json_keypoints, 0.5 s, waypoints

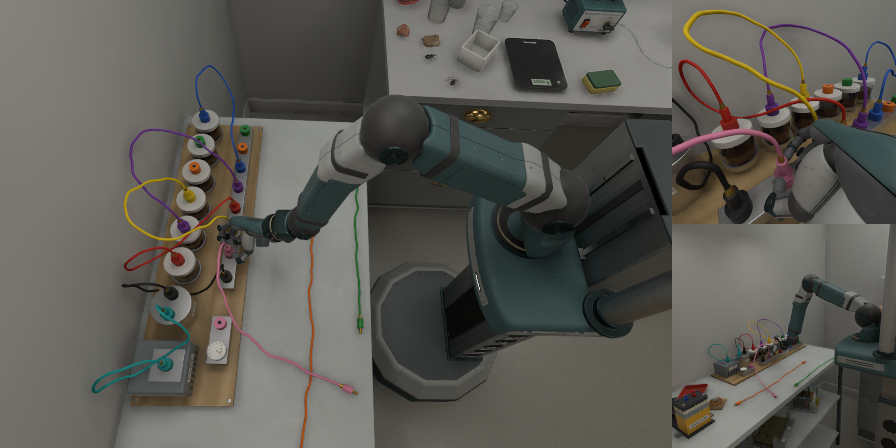R 691 -13 53, 52 50 -69, 64 -77 -6, 15, tips 16 25 107, 19 67 108, 6 44 66. Base. Camera 477 358 994, -5 -44 -90, -100 -1 6
{"arm": {"points": [627.8, -72.8, 135.9, 679.5, 0.3, 54.0, 702.1, -26.7, 51.8], "thumb": [16.1, 25.3, 106.8], "index": [19.2, 66.7, 108.3], "middle": [6.3, 44.2, 65.8]}, "base": [0.0, 0.0, 0.000]}

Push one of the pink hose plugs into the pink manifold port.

{"arm": {"points": [626.1, -70.6, 144.6, 680.0, -0.7, 61.7, 701.9, -25.3, 61.8], "thumb": [17.0, 28.3, 106.4], "index": [16.1, 67.5, 106.7], "middle": [6.3, 43.9, 73.2]}}
